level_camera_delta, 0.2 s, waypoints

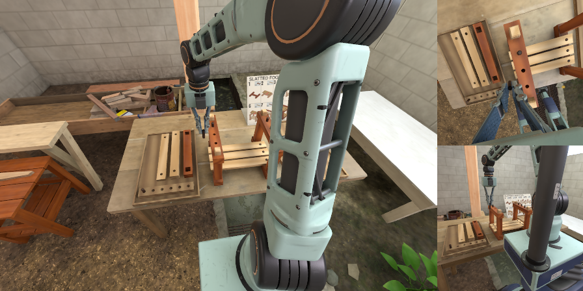R -62 452 487, 0 100 0, 99 0 13, 11. Base. Camera 1458, 0 75 66, 100 0 0

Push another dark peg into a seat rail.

R533489521500500500489 B500500500
